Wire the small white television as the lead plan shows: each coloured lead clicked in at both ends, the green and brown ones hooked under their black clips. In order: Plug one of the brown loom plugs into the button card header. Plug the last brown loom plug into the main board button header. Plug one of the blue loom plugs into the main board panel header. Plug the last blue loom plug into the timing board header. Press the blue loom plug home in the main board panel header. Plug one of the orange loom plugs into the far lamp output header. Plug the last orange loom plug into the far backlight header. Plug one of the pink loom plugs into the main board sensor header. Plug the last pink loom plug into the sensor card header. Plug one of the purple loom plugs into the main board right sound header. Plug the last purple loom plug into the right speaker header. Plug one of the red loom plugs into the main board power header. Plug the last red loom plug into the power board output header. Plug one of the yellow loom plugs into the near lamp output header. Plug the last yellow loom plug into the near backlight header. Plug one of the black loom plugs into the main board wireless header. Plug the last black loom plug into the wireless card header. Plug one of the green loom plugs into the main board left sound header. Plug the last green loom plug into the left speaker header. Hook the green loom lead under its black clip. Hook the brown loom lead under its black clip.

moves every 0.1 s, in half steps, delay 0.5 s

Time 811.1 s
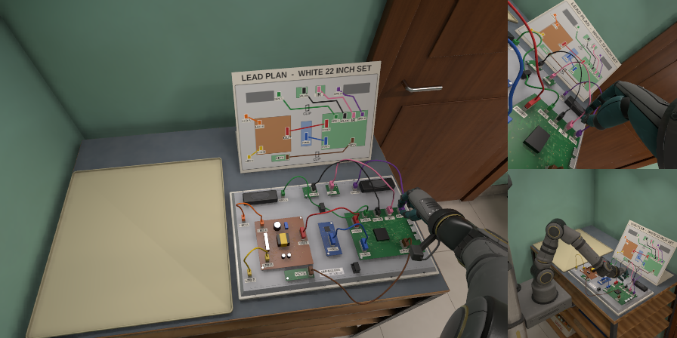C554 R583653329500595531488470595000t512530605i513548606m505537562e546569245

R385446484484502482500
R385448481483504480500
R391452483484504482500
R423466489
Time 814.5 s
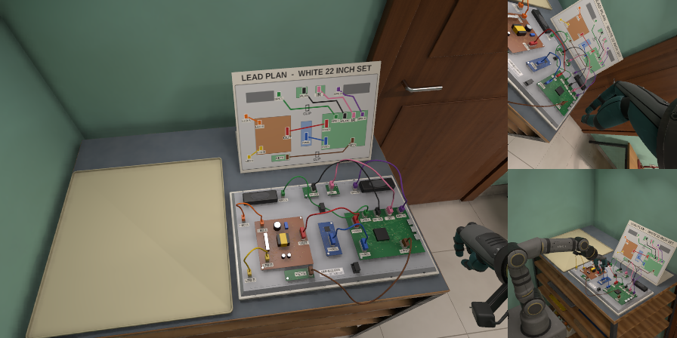C554 R586625290526597504488500599000t512531605i513548606m505537562e584567185

R501566502e499554503
R501558502e500554500
R501556502e500554500
R500554500e500554500
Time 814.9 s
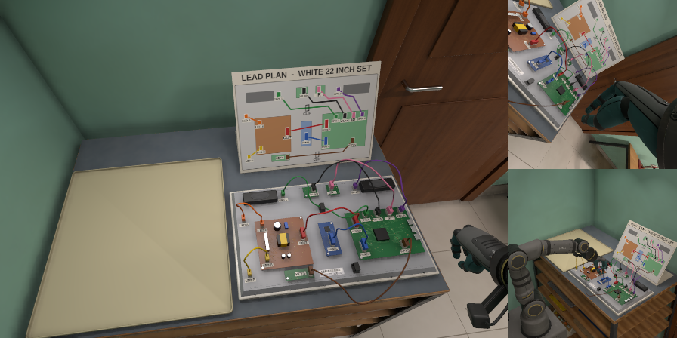C554 R586629290526597503488500599000t512531605i513548606m505537562e584572185

R501552502e500554500
R501552502e500554500
R501552502e500554500
R501554502e500554500
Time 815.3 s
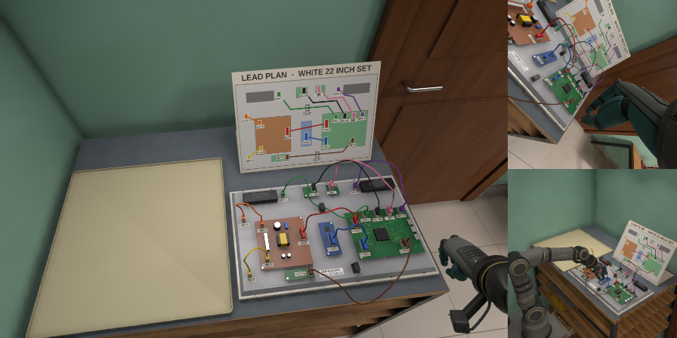C554 R586638290526597504488500599000t512531605i513548606m505537562e584578185

R500550500e499554498
R501542502e501554497
R501528502e501542497
R501514502
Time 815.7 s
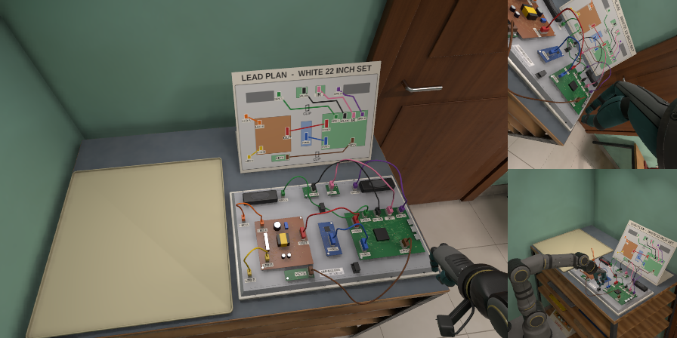C554 R586648290526597504488500599000t512531605i513548606m505537562e584590185

hold
hold
hold
hold
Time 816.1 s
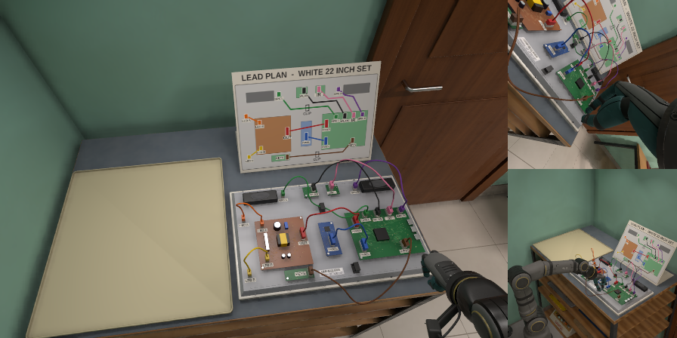C554 R586656290526597503488500599000t512531605i513548606m505537562e584596185

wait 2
R466518495499502491500t500495500i499505500
R432536488497504480500t500493500i499507500
R403550484497506472500
R397554481497506472500
R395554482497506472500
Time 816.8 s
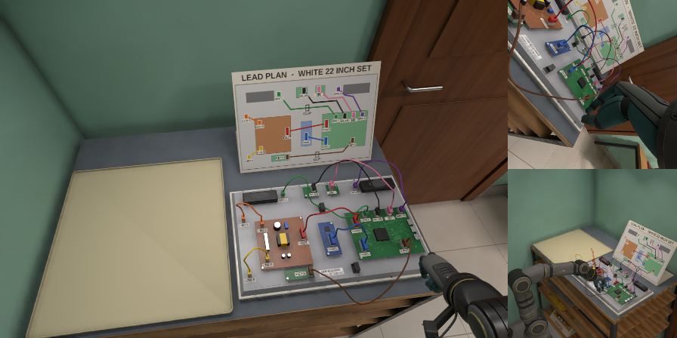C554 R586657290526597504488500599000t512531605i513548606m505537562e584599185

R397554481497506476500
R408554484498506478500
R426552487498504482500
R457548491499502487500
